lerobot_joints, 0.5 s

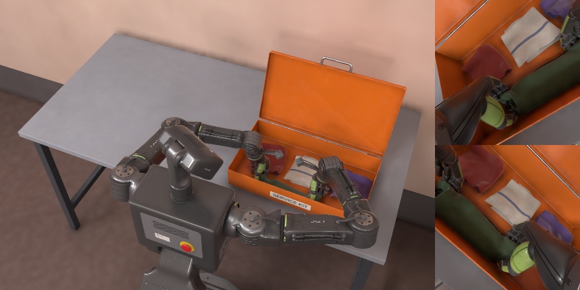R joints 102 75 -112 110 89 -66 31, 400 -333 35, -42 7 -90, 90 12 -42, 48, tips 15 17 124, 21 82 125, 4 77 125, -12 76 122, -28 78 109. L joints 80 0 -85 87 68 -88 82, 407 -124 33, -42 -4 -90, -90 9 42, 44, tips 15 -20 124, 22 -81 125, 4 -77 125, -13 -75 122, -28 -77 109. Torso joints 335. Base. Camera -748 -467 1562, 61 27 -74, 39 -92 -2
{"right_j1.pos": 102.2, "right_j2.pos": 74.8, "right_j3.pos": -111.5, "right_j4.pos": 110.4, "right_j5.pos": 88.6, "right_j6.pos": -65.9, "right_j7.pos": 31.1, "right_grip.pos": 49, "right_thumb_x.pos": 15.2, "right_thumb_y.pos": 17.0, "right_thumb_z.pos": 124.3, "right_index_x.pos": 21.3, "right_index_y.pos": 81.7, "right_index_z.pos": 125.2, "right_middle_x.pos": 4.0, "right_middle_y.pos": 77.2, "right_middle_z.pos": 124.8, "right_ring_x.pos": -12.4, "right_ring_y.pos": 76.2, "right_ring_z.pos": 121.8, "right_little_x.pos": -27.7, "right_little_y.pos": 78.2, "right_little_z.pos": 109.2, "left_j1.pos": 79.5, "left_j2.pos": 0.4, "left_j3.pos": -85.3, "left_j4.pos": 86.8, "left_j5.pos": 67.8, "left_j6.pos": -87.6, "left_j7.pos": 82.2, "left_grip.pos": 46, "left_thumb_x.pos": 15.1, "left_thumb_y.pos": -19.7, "left_thumb_z.pos": 124.5, "left_index_x.pos": 21.7, "left_index_y.pos": -80.7, "left_index_z.pos": 125.3, "left_middle_x.pos": 4.0, "left_middle_y.pos": -76.6, "left_middle_z.pos": 125.2, "left_ring_x.pos": -12.6, "left_ring_y.pos": -75.4, "left_ring_z.pos": 121.5, "left_little_x.pos": -27.7, "left_little_y.pos": -77.1, "left_little_z.pos": 108.8, "t1.pos": 335.1, "forward.pos": 0.0, "left.pos": 0.0, "turn_left.pos": 0.0}

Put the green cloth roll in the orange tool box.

{"right_j1.pos": 102.2, "right_j2.pos": 75.4, "right_j3.pos": -111.2, "right_j4.pos": 111.1, "right_j5.pos": 87.4, "right_j6.pos": -64.9, "right_j7.pos": 31.5, "right_grip.pos": 26, "right_thumb_x.pos": 15.5, "right_thumb_y.pos": 30.2, "right_thumb_z.pos": 123.1, "right_index_x.pos": 21.1, "right_index_y.pos": 71.2, "right_index_z.pos": 124.3, "right_middle_x.pos": 4.1, "right_middle_y.pos": 69.9, "right_middle_z.pos": 124.8, "right_ring_x.pos": -12.4, "right_ring_y.pos": 68.9, "right_ring_z.pos": 121.8, "right_little_x.pos": -27.9, "right_little_y.pos": 70.9, "right_little_z.pos": 109.1, "left_j1.pos": 80.0, "left_j2.pos": 0.6, "left_j3.pos": -85.6, "left_j4.pos": 87.7, "left_j5.pos": 66.5, "left_j6.pos": -87.6, "left_j7.pos": 82.9, "left_grip.pos": 48, "left_thumb_x.pos": 15.3, "left_thumb_y.pos": -15.9, "left_thumb_z.pos": 124.1, "left_index_x.pos": 21.5, "left_index_y.pos": -76.9, "left_index_z.pos": 125.3, "left_middle_x.pos": 4.0, "left_middle_y.pos": -77.8, "left_middle_z.pos": 125.2, "left_ring_x.pos": -12.6, "left_ring_y.pos": -78.1, "left_ring_z.pos": 121.5, "left_little_x.pos": -27.7, "left_little_y.pos": -79.9, "left_little_z.pos": 108.8, "t1.pos": 335.1, "forward.pos": 0.0, "left.pos": -0.1, "turn_left.pos": 0.0}
